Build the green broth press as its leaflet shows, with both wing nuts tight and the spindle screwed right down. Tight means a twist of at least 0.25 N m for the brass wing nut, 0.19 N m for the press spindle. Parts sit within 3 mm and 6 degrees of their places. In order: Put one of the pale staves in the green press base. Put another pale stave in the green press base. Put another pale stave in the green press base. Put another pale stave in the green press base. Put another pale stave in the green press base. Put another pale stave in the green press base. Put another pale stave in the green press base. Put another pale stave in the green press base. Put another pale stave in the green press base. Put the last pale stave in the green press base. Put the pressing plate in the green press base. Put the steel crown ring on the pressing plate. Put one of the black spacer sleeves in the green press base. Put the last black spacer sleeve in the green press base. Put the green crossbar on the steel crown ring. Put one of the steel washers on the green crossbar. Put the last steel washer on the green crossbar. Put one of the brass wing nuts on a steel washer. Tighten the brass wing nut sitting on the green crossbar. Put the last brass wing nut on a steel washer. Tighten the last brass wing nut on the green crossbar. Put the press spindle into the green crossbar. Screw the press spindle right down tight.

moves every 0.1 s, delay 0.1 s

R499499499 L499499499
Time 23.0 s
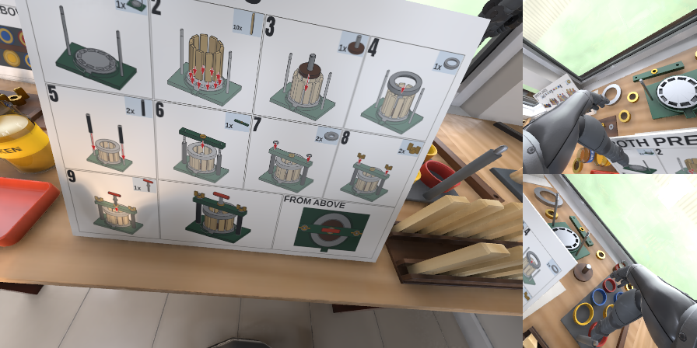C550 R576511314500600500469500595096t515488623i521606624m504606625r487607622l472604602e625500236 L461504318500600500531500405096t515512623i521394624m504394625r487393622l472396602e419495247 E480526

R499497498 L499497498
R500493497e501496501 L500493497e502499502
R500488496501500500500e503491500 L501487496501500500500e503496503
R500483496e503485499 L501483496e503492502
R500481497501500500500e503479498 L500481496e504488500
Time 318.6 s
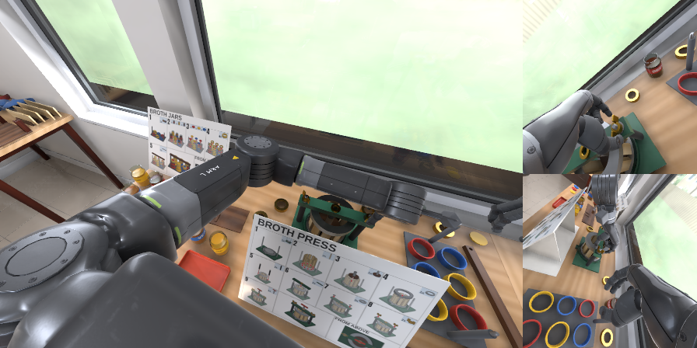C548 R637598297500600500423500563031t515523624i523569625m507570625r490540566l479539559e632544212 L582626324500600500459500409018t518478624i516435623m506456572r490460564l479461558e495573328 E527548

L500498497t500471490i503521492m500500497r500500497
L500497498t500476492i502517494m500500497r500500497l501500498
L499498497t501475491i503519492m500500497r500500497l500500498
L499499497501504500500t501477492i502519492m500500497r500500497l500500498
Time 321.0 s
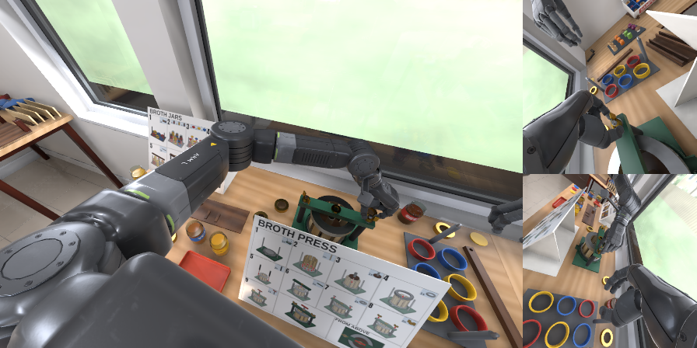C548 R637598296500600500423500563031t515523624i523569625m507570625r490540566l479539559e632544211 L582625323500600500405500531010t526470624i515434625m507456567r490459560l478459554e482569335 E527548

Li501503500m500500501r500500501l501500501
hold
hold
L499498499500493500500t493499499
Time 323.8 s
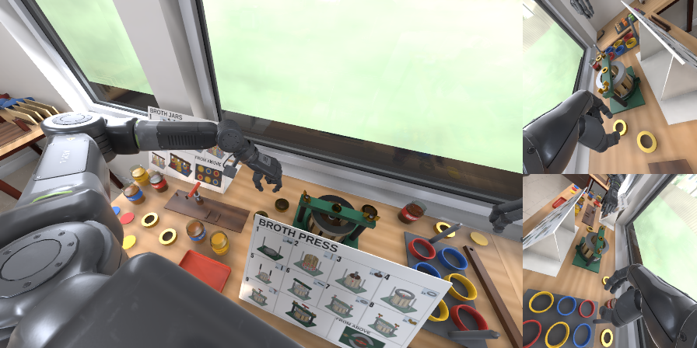C548 R638598296500600500423500563031t515523624i523569625m507570625r490540566l479539559e633544212 L498623346501600500401501512016t515475624i515432625m506457574r490460566l479461560e400560325 E527548

L430516518500507501500e469495472
L430515518500507501500
L430514519500507500500
L430515519500507500500
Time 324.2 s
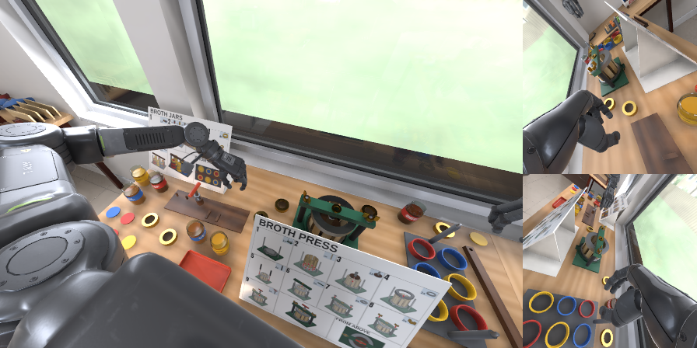C548 R638598296500600500423500563031t515523624i523569625m507570625r490540566l479539559e633544212 L470630353501600500402501521016t515475624i515432625m506457574r490460566l479461560e389558314 E527548

L431515518500507501500
L436514517500507501500
L445512515501506501500
L461508511501504500500
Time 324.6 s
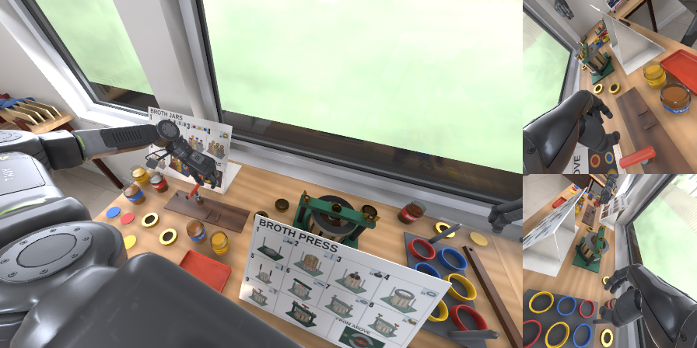C548 R638598296500600500423500563031t515523624i523569625m507570625r490540566l479539559e633544212 L444636360501600499404501529016t515475624i515432625m506457574r490460566l479461560e387558310 E527548

L475505506500502500500
L488501503
L496500500500501501500
hold
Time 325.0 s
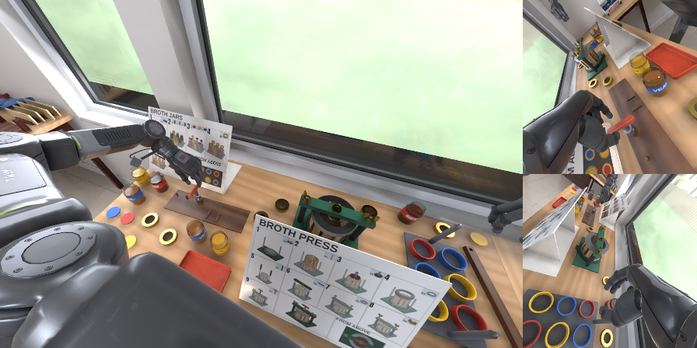C548 R638598296500600500423500563031t515523624i523569625m507570625r490540566l479539559e633544212 L434638363501600500405501532016t515475624i515432625m506457574r490460566l479461560e387558310 E527548

L501499499
hold
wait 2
L501499500
hold
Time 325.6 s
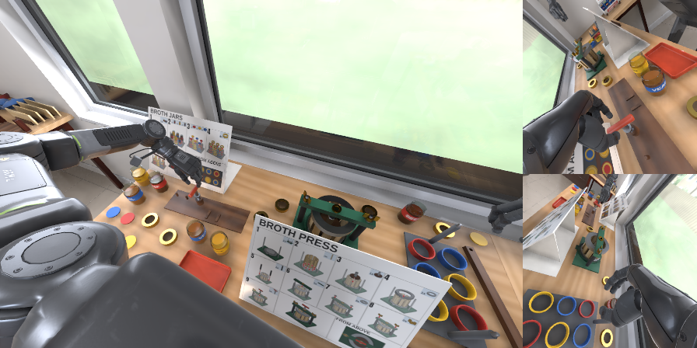C548 R638598296500600500423500563031t515523624i523569625m507570625r490540566l479539559e633544212 L435638363500600500405500533016t515475624i515432625m506457574r490460566l479461560e387558310 E527548

hold
hold
L500502497500499500500
L500506495
L500511494
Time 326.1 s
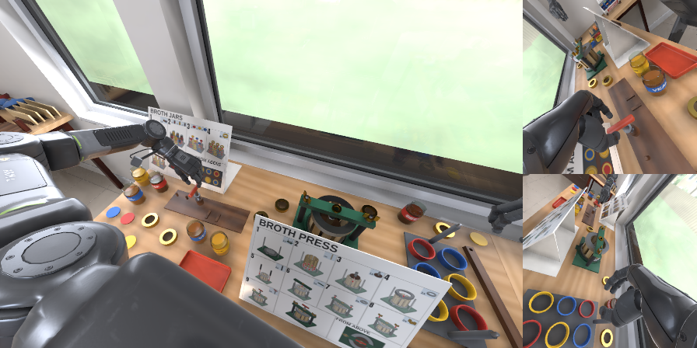C548 R638598296500600500423500563031t515523624i523569625m507570625r490540566l479539559e633544212 L435639362500600500405500532016t515475624i515432625m506457574r490460566l479461560e386558310 E527548

L500513496
L500513498
L500510499t501498500i500502500
Lt500496500i500505500
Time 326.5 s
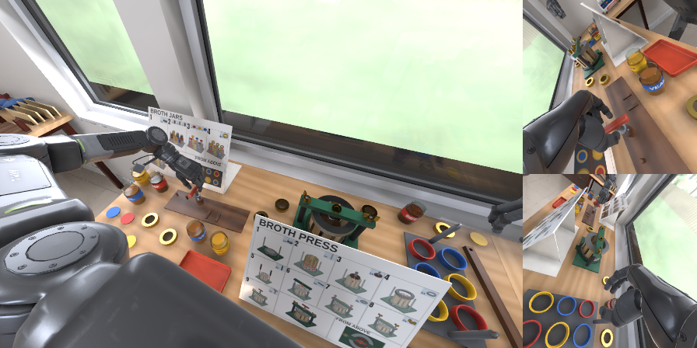C548 R638598296500600500423500563031t515523624i523569625m507570625r490540566l479539559e633544212 L435644361500600500405500532015t515475624i515432625m506457574r490460566l479461560e387559311 E527548

Lt500496500
Lt500496500i500505500
Lt500496500i500505500
Lt500496500i500505500
